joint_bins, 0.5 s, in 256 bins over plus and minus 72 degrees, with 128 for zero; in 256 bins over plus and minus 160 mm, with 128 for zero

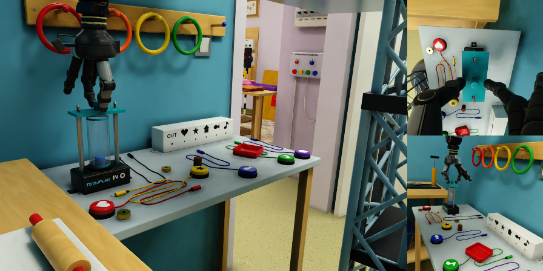R joints 6 69 53 112 97 -50 -75, 557 340 233, 4 -1 -100, 99 -14 4, 38, tips 0 -32 176, 30 123 158, 0 29 178, -30 123 158. Torso joints 773. Camera -216 812 370, 63 -73 -25, -75 -66 3

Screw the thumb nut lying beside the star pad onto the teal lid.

136 122 129 137 128 130 125 124 128 117 128 128 129 127 128 139 128 128 129 128 128
